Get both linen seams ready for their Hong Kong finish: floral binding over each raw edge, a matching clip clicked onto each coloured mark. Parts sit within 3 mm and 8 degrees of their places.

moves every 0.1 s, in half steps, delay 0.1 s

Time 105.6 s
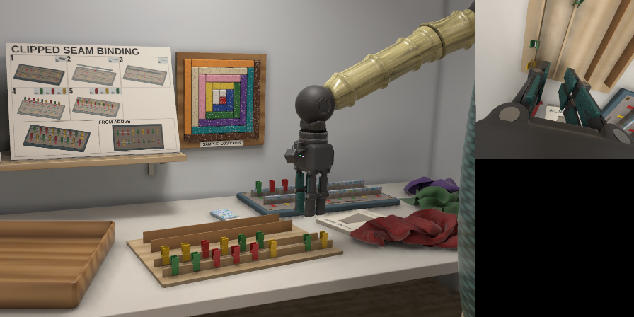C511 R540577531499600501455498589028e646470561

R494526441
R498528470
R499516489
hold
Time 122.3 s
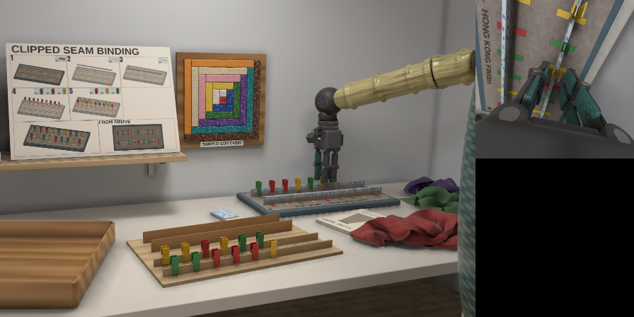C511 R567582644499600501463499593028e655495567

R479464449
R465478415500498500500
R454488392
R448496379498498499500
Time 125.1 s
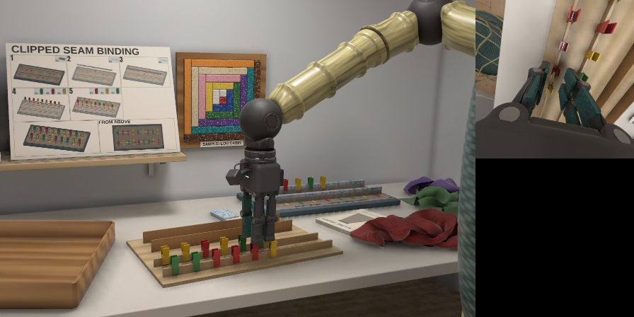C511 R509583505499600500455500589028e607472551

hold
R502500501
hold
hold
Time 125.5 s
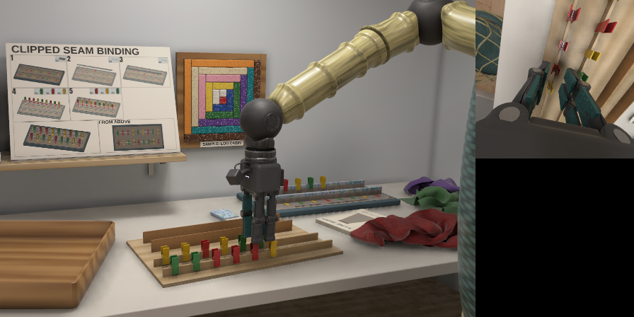C511 R509583506499600500455500589028e607472551

hold
R500506500
R501516498500498500500
R501528498
R500534500
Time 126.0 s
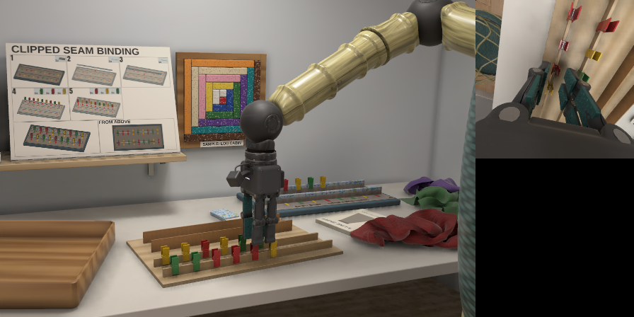C511 R509585505499600500455500589028e607473552

R502534501
R502528501
R500520500
R498512499500500500472
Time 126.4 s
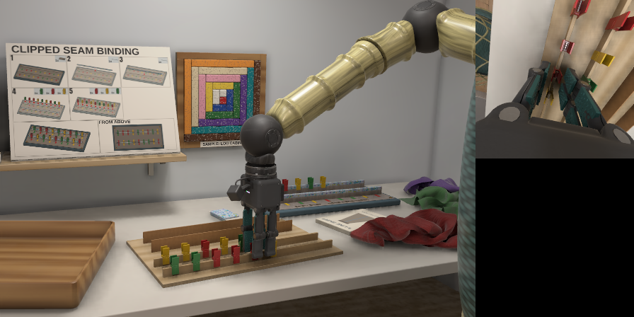C511 R510592506500600500454500589028e605477552

hold
hold
hold
R500498500
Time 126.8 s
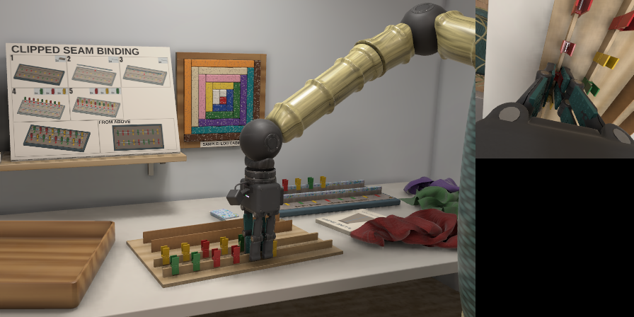C511 R509593505500600500454500589011e604478552

R500490500
R500478500
R500460500
R503448503
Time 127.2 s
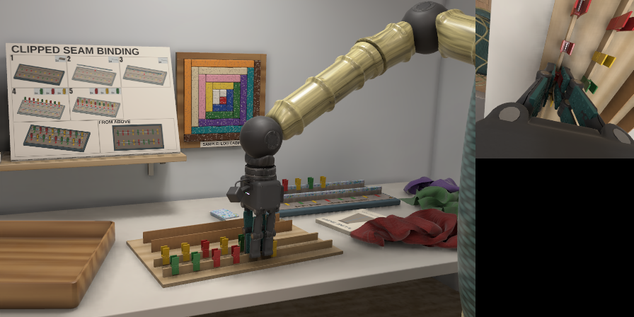C511 R509591506499600500454500589011e605477552

R511440523
R523442550
R538458580500502500500
R550476603
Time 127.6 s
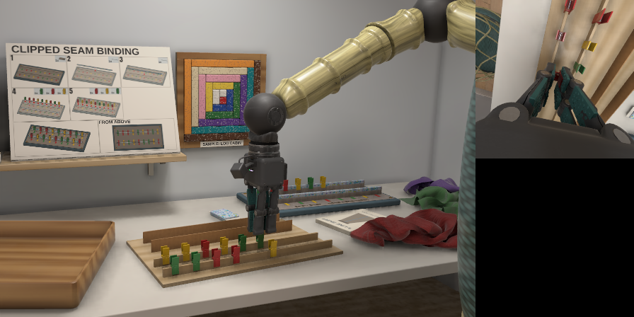C511 R512579511499600500454499589011e612470553

R555490613
R554496615501502498500
R554500615
R554498615501502498500
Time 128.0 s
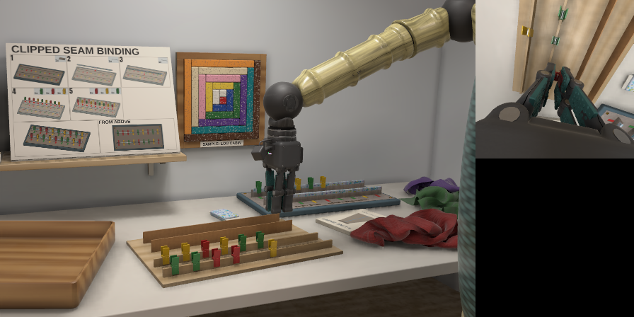C511 R523576534499600500456500590011e631470559

R557498614500504500500
R556498616502504501500
R554500615
R554498615503502499500
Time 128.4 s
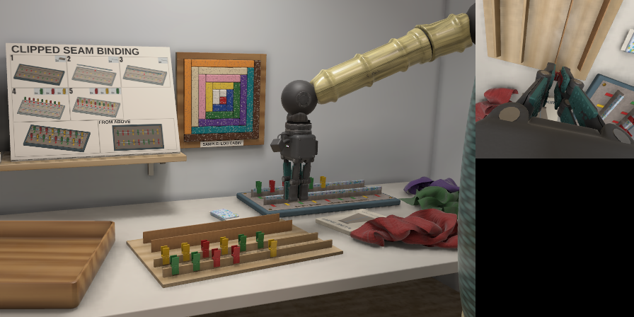C511 R535575559499600500458500591011e647473562

R554498615503504499500
R554498615
R554498615500502500500
R554498615500504500500
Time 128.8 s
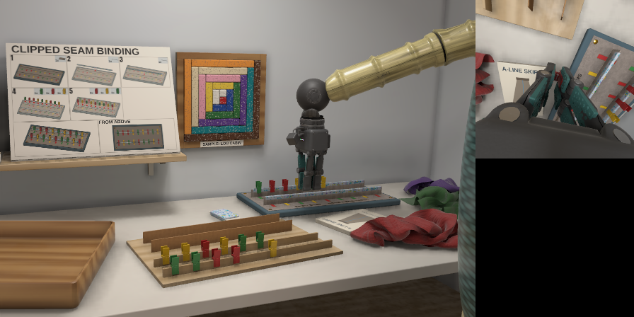C511 R549575588500600500459499591011e660478564

R554498615
R554500615503502499500
R552498615
R552498615502502501500
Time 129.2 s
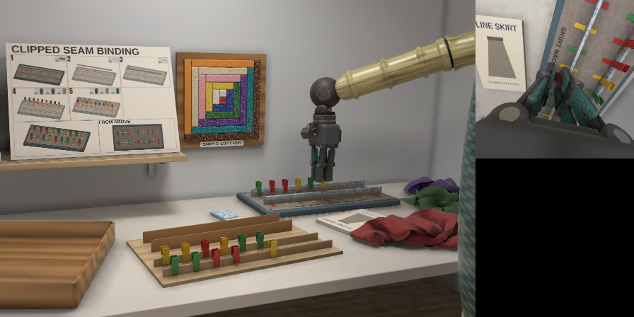C511 R559575610500600500461500592011e665481565

R555498613
R553500613504502499500
R546502602504502499500
R538510582
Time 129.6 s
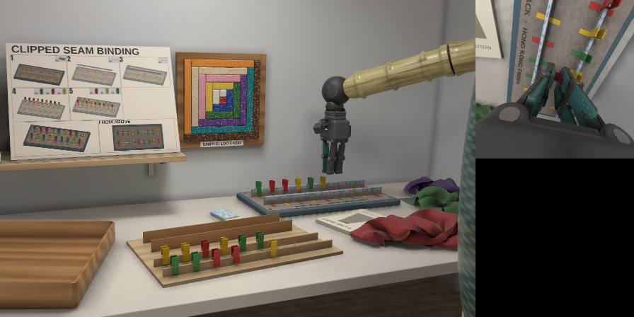C511 R572575638499600500463499593011e664488566

R526516555
R513520530
R502512511
hold
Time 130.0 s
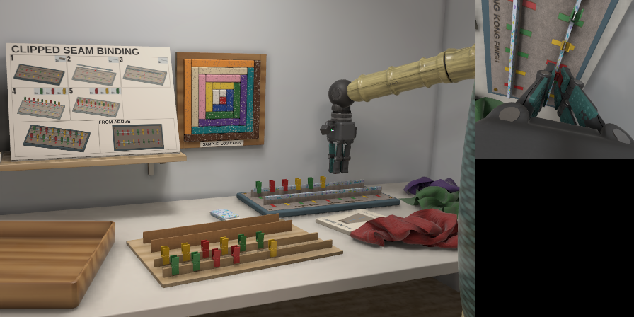C511 R578578648499600501463499593011e662492567

R496498499
hold
R498502499
R499508497
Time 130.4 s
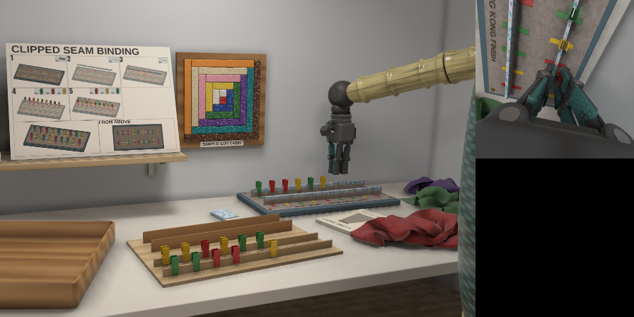C511 R577578648500600501463498593011e662492567

R499516497
R501522498
R501524498
R501522498
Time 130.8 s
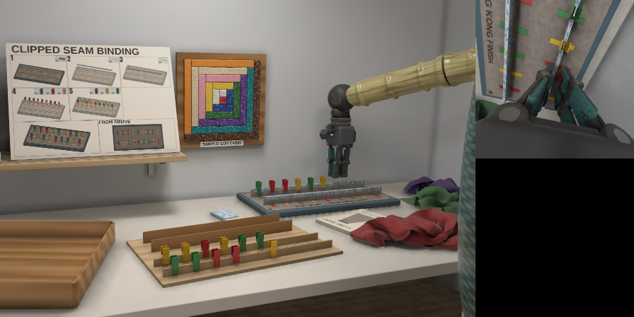C511 R577581648500600501463499593011e662494567

R498516499
R498514499
R498516499
R501518498
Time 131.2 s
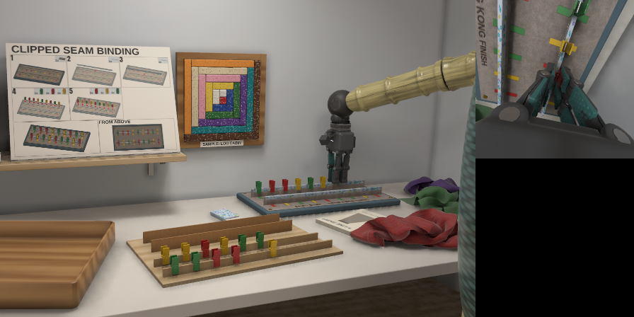C511 R577586648500600501463499593011e661496567

R501518498
R499516497
R498522499
hold
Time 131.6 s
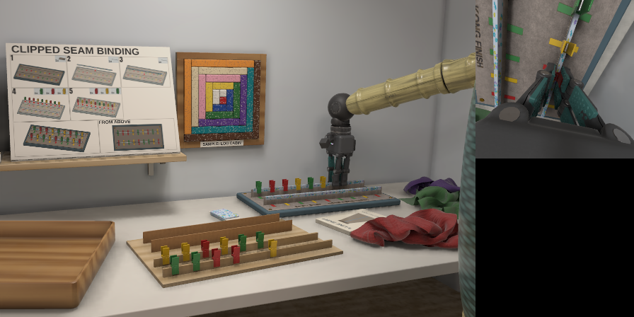C511 R577588648499600502463498593011e661497567

hold
R500514500
R498508499
R498502499
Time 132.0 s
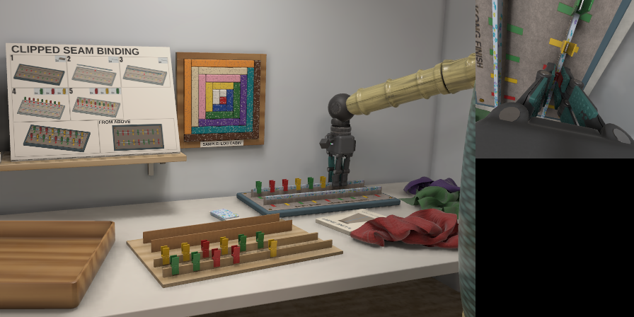C511 R577588648499600501463498593011e661497567

R500500500501500498517
R500498500
hold
hold
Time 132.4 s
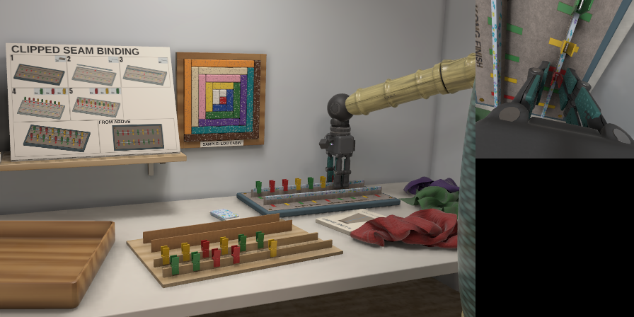C511 R577588648500600501463499593028e661497567

R501496498
R501488498
R498476499
R498464499
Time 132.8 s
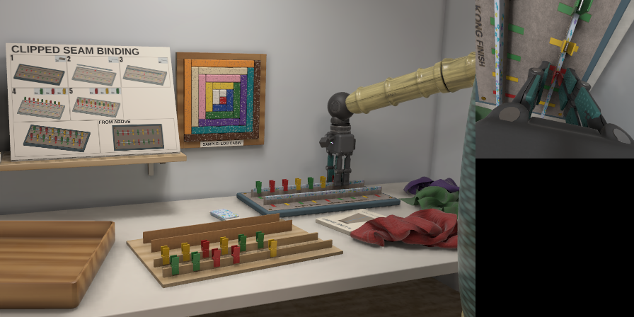C511 R578586648500600502463498593028e661496567

R497456495
R489458477
R475464454
R460478425
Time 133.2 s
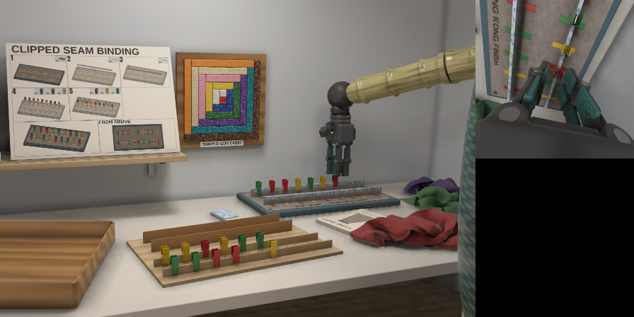C511 R576578645500600502463498593028e663491567

R450486403
R444496390498498499500
R443498388
R441502385497498501500
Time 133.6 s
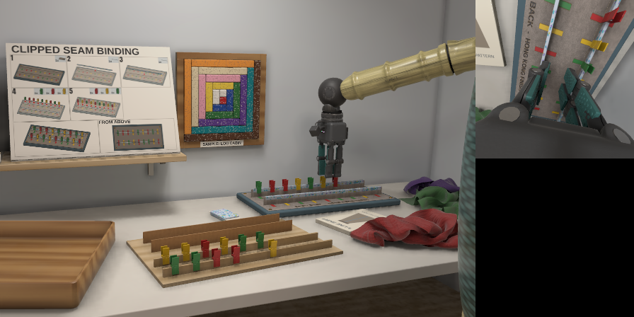C511 R565576624500600502462498593028e665485566

R441500385497496501500
R440500385
R439500387498496499500
R439502387
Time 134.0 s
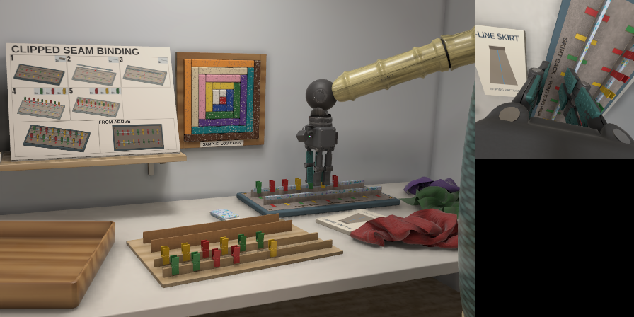C511 R553576600500600502460499592028e662480565

R440502385
R440502385497498501500e459492497
R441502385499496502500
R443502388500496500500
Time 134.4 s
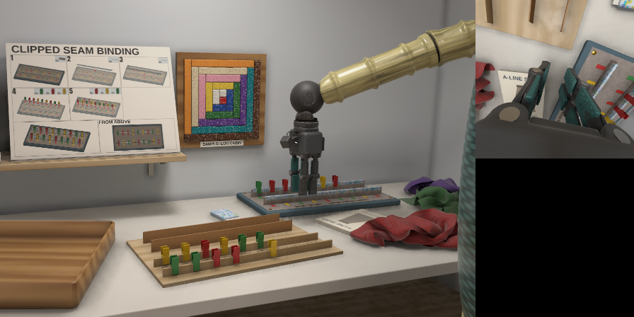C511 R540576575500600501458499591028e653476564

R441500387498496499500
R439500387
R441502385
R443502388500498500500
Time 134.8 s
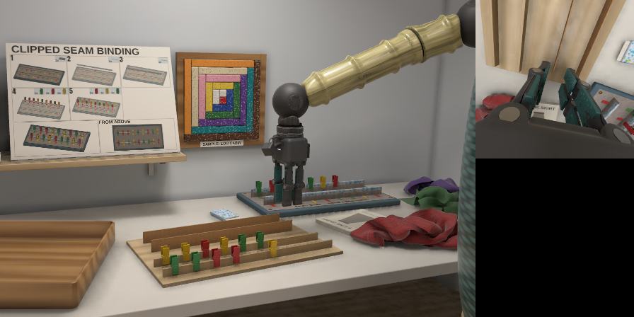C511 R526577547500600501457499590028e635472560

R442504390499496502500
R449510401
R460518419
R475524449
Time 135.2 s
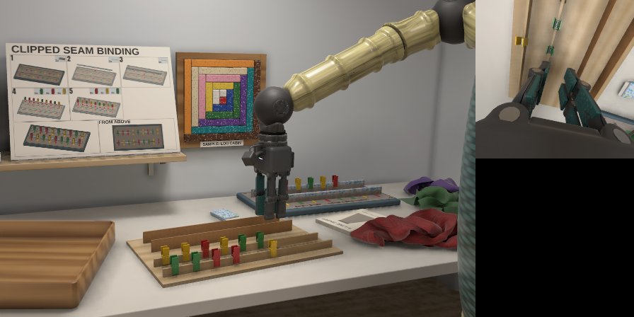C511 R516579528499600501455499589028e623471557

R487526475
R494516492
hold
R500500500
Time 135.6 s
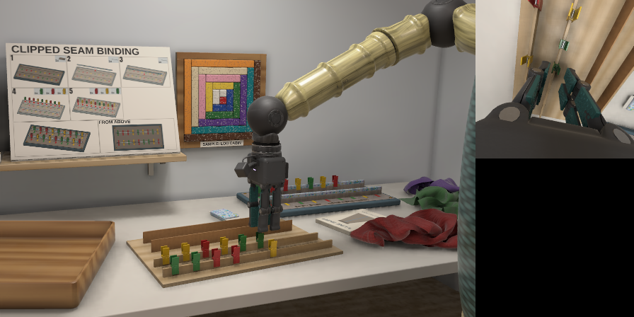C511 R513583523499600501455499589028e616473556

hold
R500502500
R500508500
R501516498
R501526498
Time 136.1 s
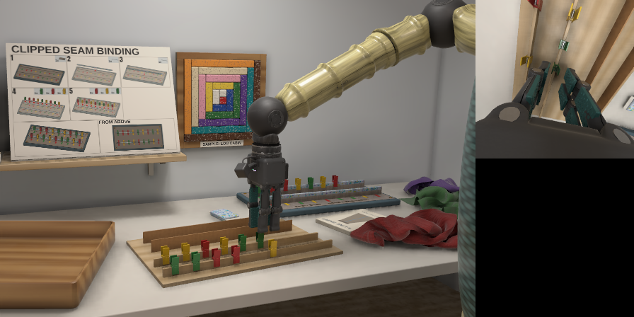C511 R513584523499600501455499589028e616474556

R500532500
R500534500
R500530500500498500500
R501522498
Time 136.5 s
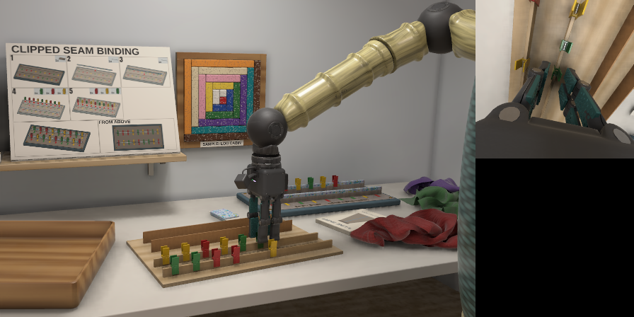C511 R513590523499600501455499589028e615477556

R501512498500500500472
hold
hold
hold
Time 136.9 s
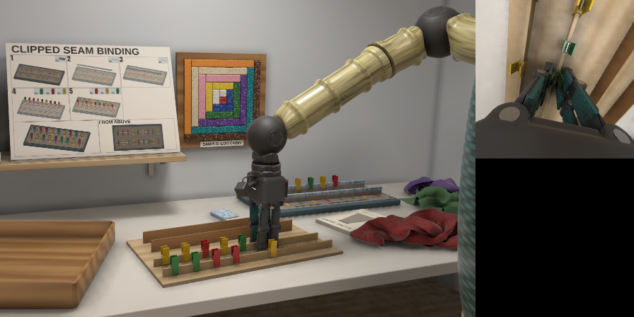C511 R513593523499600500455499589011e614479556

R500498500
R500490500
R498476499
R498460499
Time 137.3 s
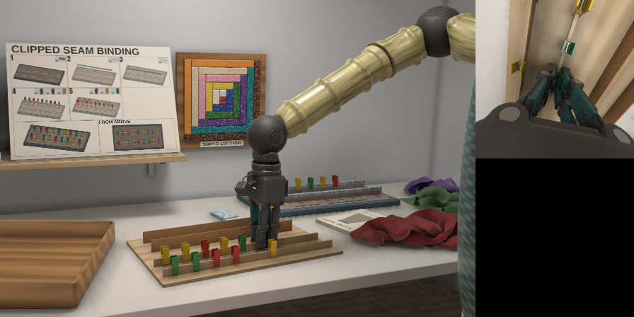C511 R513593523499600500455499589011e614479556

R503448503
R515442524
R528440549
R547456581
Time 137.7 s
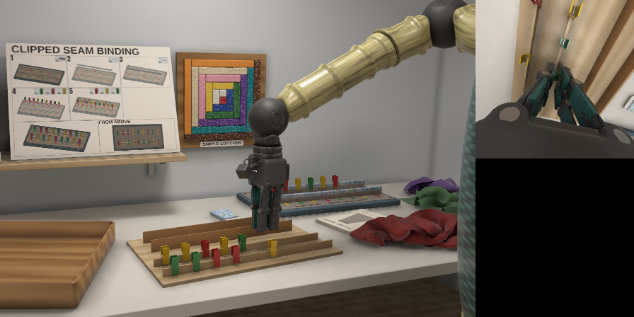C511 R514582525499600501454499589011e618473556

R558476604501502498500
R565492613
R565496615500502500500
R565498615500504500500
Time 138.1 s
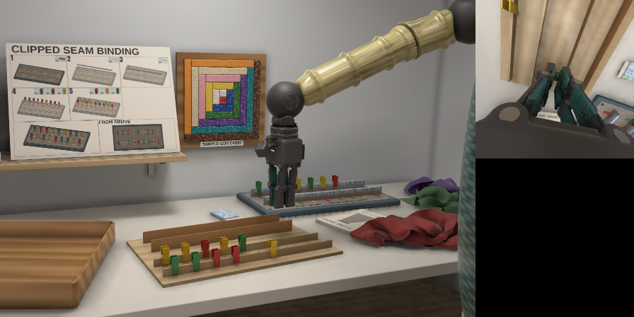C511 R526576545500600501455499589011e636471560

R567500615
R565500613503502499500
R565498613503504499500e564520509
R565498615
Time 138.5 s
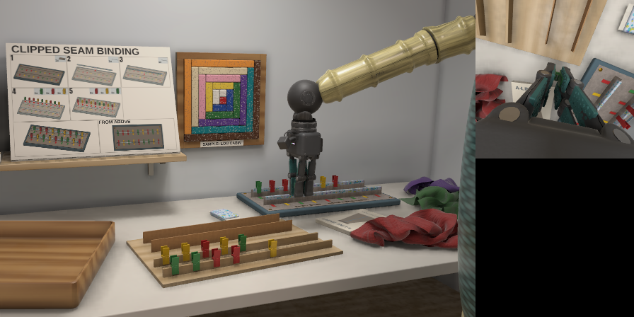C511 R540575570499600500457499590011e652474563

R567498615500502500500
R565498615502504501500
R565498613
R565498613503502499500
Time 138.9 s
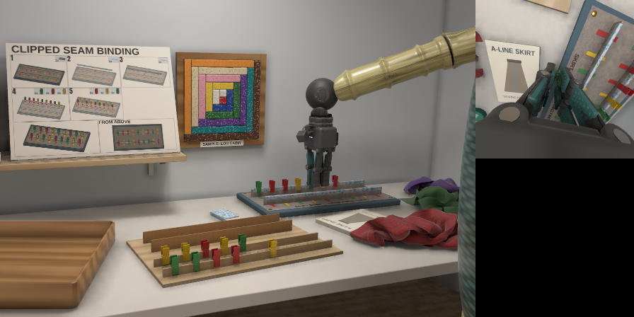C511 R555575595499600500460499591011e665479564

R565498615501502498500
R563498614501504498500
R565498615502504501500
R565498613
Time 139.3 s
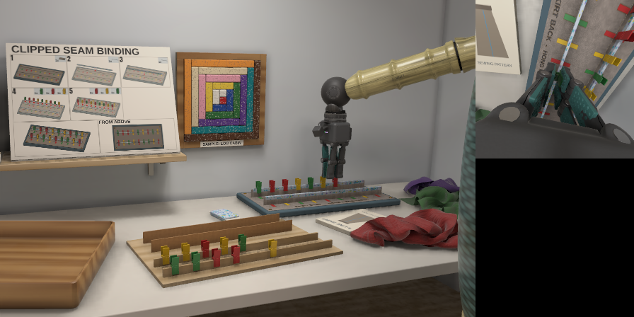C511 R569575620500600500461500592011e670483565

R564498612
R555502601503502499500
R545510585
R530516556
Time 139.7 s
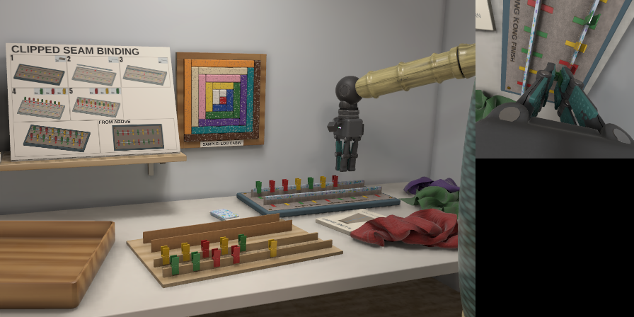C511 R583575644499600500463500593011e670489566

R515520530
R504512512
hold
hold
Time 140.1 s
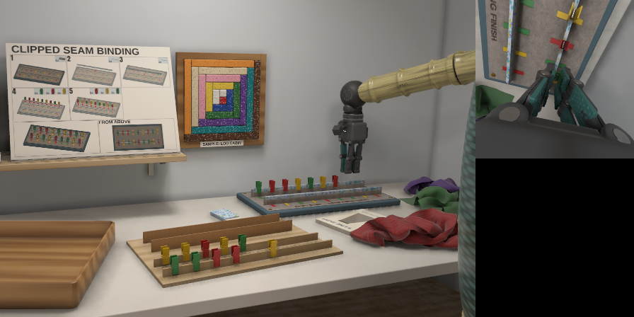C511 R588578653500600501463499593011e668493567

hold
hold
hold
R497498497
hold
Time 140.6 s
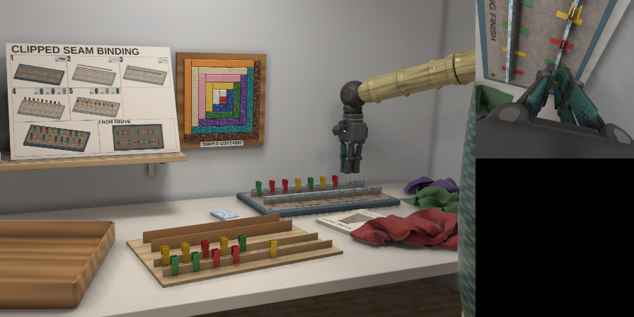C511 R588578652500600501463499593011e668493567

hold
hold
R499510497
R501520498
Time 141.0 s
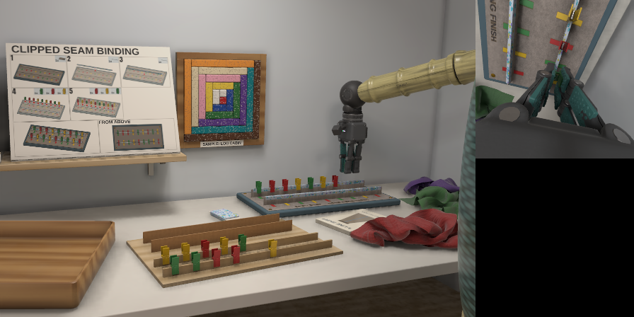C511 R587578652500600501463499593011e668493567

R501524498
R500524500
R500520500
R498516499
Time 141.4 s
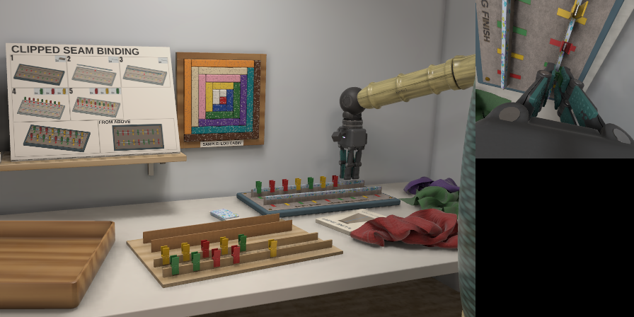C511 R588584652500600501463499593011e667496567

R499514497
R499516497
R501518498
R500518500
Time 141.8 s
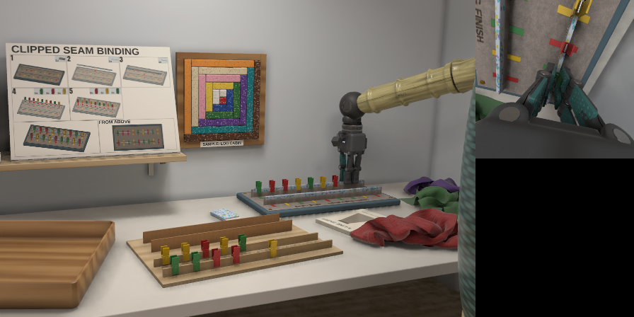C511 R587587652500600501463499593011e667497567

R498516499
R496518499
R496520499
hold
R496520499
hold
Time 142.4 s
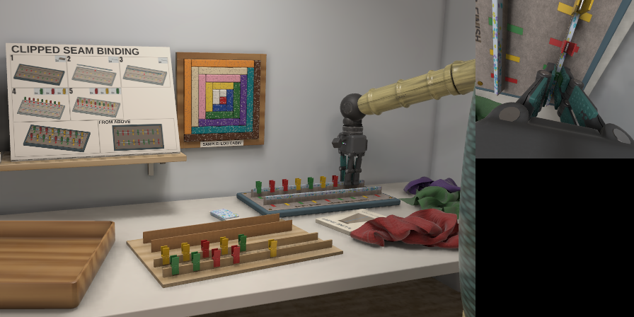C511 R588588652499600501463499593011e667498567

R494518498
R496512499
R496506499
R496502499
R496498499501500498517
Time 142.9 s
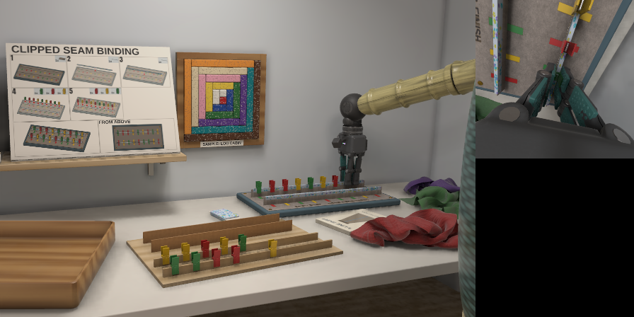C511 R588588652499600501463499593011e667498567

R498498499
hold
hold
R498496499
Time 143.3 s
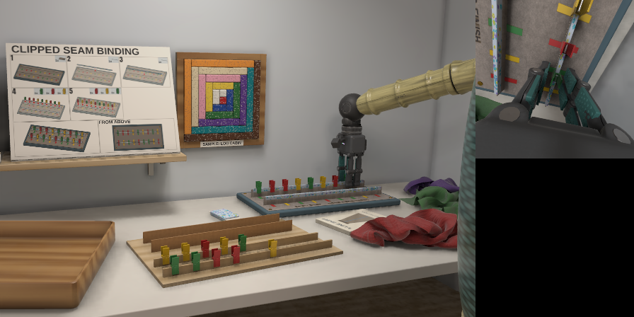C511 R587588652500600501463499593028e666497567

R498486499
R499476497
R501464498
R497458495
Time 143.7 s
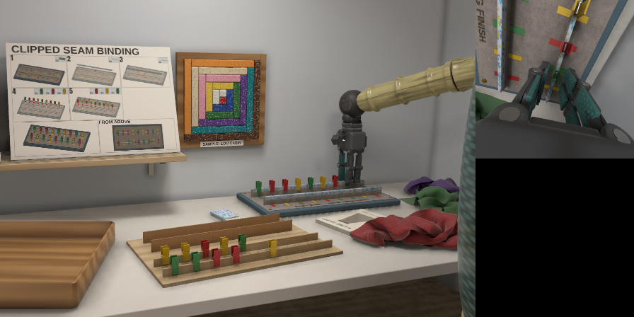C511 R588583652500600501463499593028e667495567

R489458477
R478464453
R463476422
R451486401
